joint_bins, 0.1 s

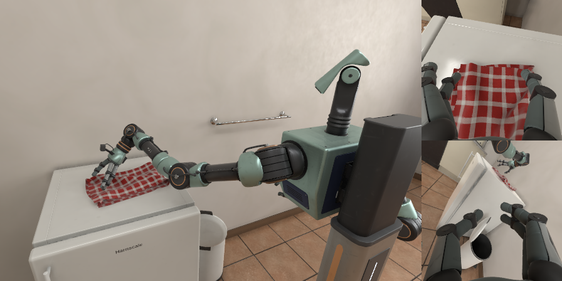R joints -41 9 139 86 -66 -33, 277 -32 845, 32 94 -12, 70 -15 70, 30, tips 0 -24 145, 12 23 147, -12 23 146. L joints 56 36 51 -23 -97 155, 543 721 921, -15 69 -71, 98 18 -3, 125, tips 0 63 148, 12 -94 135, -12 -64 147. Torso joints 569. Camera -395 687 1419, 83 -43 -35, -44 -90 4

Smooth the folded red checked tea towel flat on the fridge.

128 128 128 128 128 128 62 128 128 128 128 128 128 128 128 128 129 124 130 130 123 128 243 128 127 128 128 128 128 128 128 128 128
